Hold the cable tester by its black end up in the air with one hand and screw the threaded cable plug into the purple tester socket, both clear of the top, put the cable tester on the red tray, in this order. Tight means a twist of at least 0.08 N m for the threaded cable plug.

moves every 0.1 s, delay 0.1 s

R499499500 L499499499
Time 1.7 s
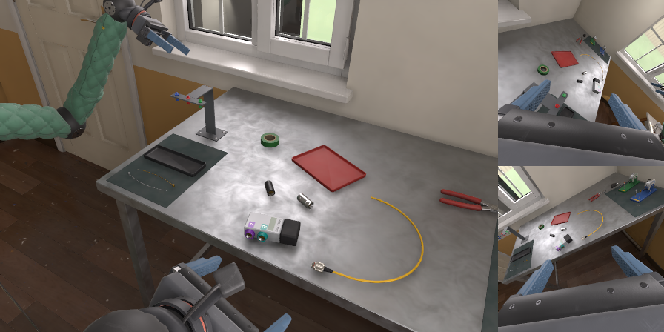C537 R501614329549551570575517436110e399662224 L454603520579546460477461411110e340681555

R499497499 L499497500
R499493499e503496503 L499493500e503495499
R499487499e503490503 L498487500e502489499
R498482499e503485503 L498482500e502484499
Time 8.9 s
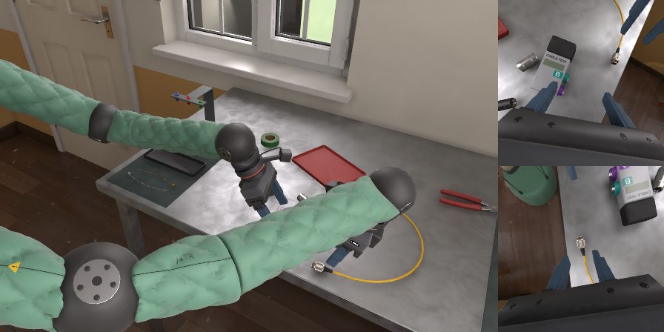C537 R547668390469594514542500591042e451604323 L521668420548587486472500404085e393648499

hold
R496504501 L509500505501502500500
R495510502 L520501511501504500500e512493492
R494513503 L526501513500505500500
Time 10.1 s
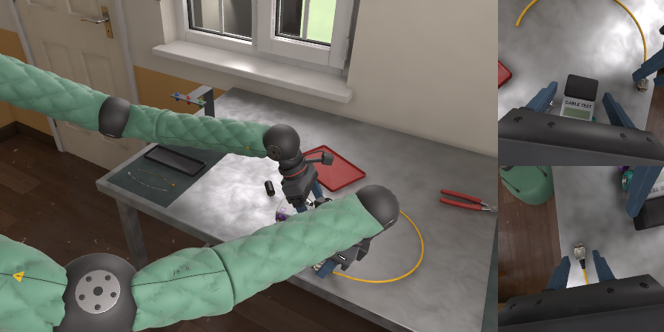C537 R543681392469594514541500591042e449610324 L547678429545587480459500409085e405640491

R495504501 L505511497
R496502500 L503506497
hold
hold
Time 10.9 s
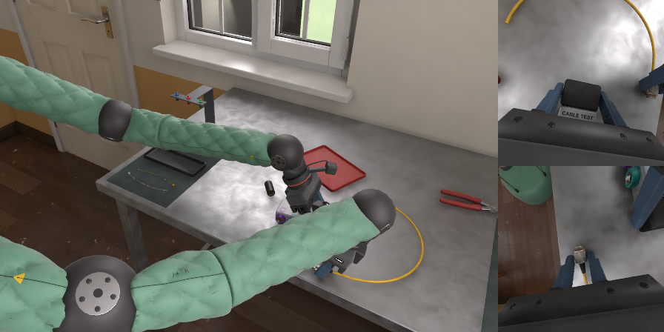C537 R542683393469594514542500591020e448611324 L548682428546587480459500409060e406640489

L499499500500500500490
L499498500500500500490
L499498500500500500490
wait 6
L498498500
hold
hold
hold
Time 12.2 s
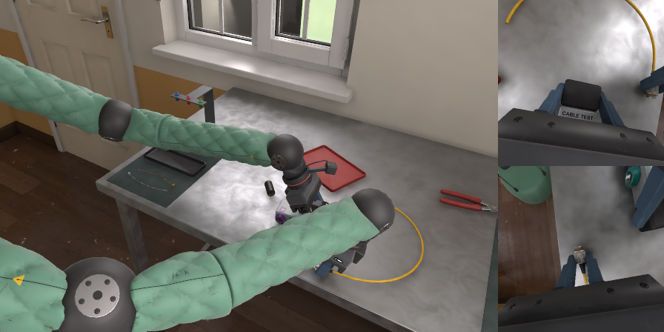C537 R542683393469594514541500591020e448611323 L548682428546587480459500409060e406640489

R497481499501503501500 L499483499500500499500
R495464498501506503500e503492506 L498467499499500497500e505495498
R489456494500513506500 L497456500496500493500e499498504
R480458492500520509500 L495453501493501489500e493502510
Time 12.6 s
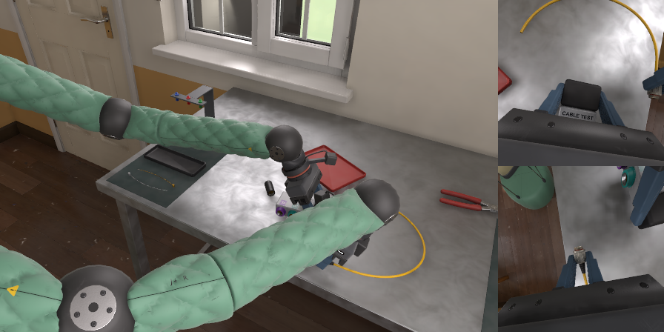C537 R540671392467593518551502586020e448611316 L548671428551583478459500409060e404640492

R478462490500523511500 L494450503492501486500e489505513
R477468490500523512500 L493450503491501484500
R477471491499523513500 L492451504490501483500
R477470493499523514500 L492450503489501482500
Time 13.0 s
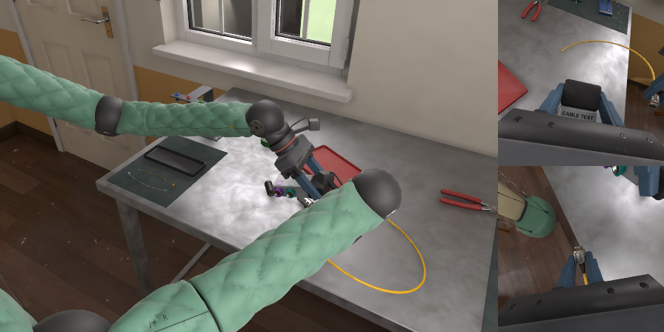C537 R532658388461588528574511567020e446614305 L545652429565569468458498409060e399642499

R477468498498523514500e498498486 L491449504489501481500
R477467503498522515500e500494488 L491449504489501481500
R478463508498521515500 L490450505489501481500
R478462514498521516500 L489450505490501482500
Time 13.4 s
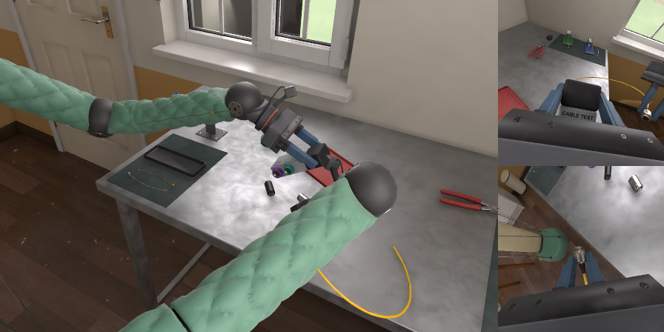C537 R521642388455579541588533535020e443615292 L541628431582538457455495411060e388649506

R477460519497520517500e504490500 L488450505490500483500
R478459521497519517500e506486501 L487451506491500484500
R479457522497519518500e505492506 L486451507492501485500
R478458524497519519500 L484451507493501487500
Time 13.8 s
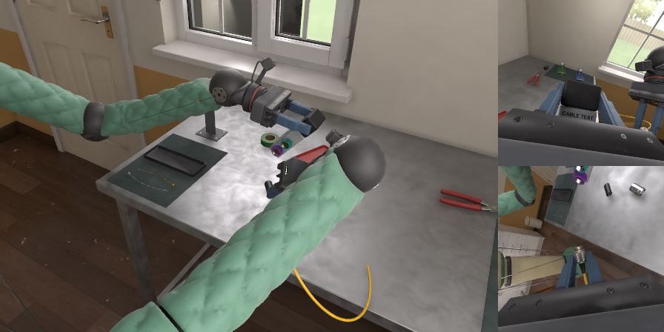C537 R512625397450569552583556506020e443612289 L536606434588511453453494412060e383652508

R478458523496518519500 L484452507493501489500
R479458523496516519500 L484453506494501490500
R481458524496516519500 L483455505495501491500
R483461525496515519500 L482458503495500491500e502497501
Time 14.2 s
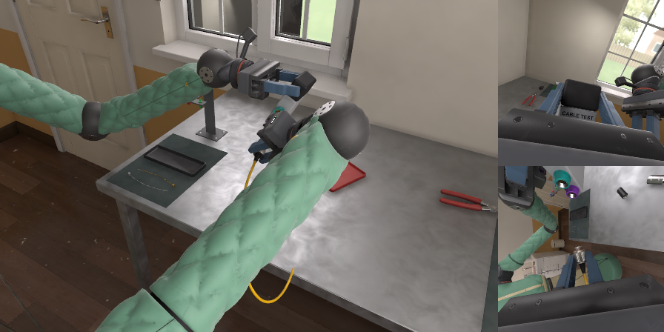C537 R504607408446558562562577482020e444611290 L529586438587494452451493413060e381652509

R485465525496513517500 L483463500496500492500
R490472523497510514500 L485470497497500494500
R499483522499506508500 L487481490498501497500
R505494520500502503500 L488490485499501498500
